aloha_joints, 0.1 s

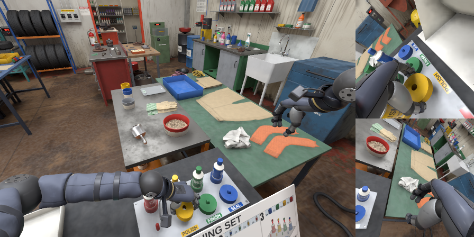R joints 130 71 -118 110 83 -64 38, 537 -343 1221, 1 0 -100, 100 4 1, 32, tips 15 23 124, 24 71 126, 6 71 125, -10 41 66, -22 40 60. L joints 64 31 -94 107 55 -44 12, 423 -24 924, 0 0 -100, -31 95 0, 63, tips 15 -9 124, 24 -86 125, 6 -86 125, -10 -40 64, -21 -40 58. Torso joints 811. Base. Head 0 35. Camera 138 0 1540, 82 0 -57, 0 -100 0
[1.115, 0.534, -1.649, 1.876, 0.965, -0.769, 0.210, 0.65, 0.015, -0.009, 0.124, 0.024, -0.086, 0.125, 0.006, -0.086, 0.125, -0.010, -0.040, 0.064, -0.021, -0.040, 0.058, 2.264, 1.236, -2.066, 1.917, 1.442, -1.120, 0.669, 0.34, 0.015, 0.023, 0.124, 0.024, 0.071, 0.126, 0.006, 0.071, 0.125, -0.010, 0.041, 0.066, -0.022, 0.040, 0.060, 0.811, 0.000, 0.000, 0.000, -0.001, 0.612]

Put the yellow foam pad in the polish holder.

[1.108, 0.532, -1.651, 1.869, 0.959, -0.764, 0.208, 0.62, 0.016, -0.011, 0.124, 0.023, -0.085, 0.125, 0.006, -0.085, 0.125, -0.010, -0.040, 0.064, -0.021, -0.040, 0.057, 2.264, 1.236, -2.066, 1.917, 1.442, -1.120, 0.669, 0.34, 0.016, 0.024, 0.124, 0.024, 0.071, 0.125, 0.006, 0.071, 0.125, -0.010, 0.041, 0.066, -0.022, 0.040, 0.059, 0.811, 0.000, 0.000, 0.000, 0.002, 0.613]
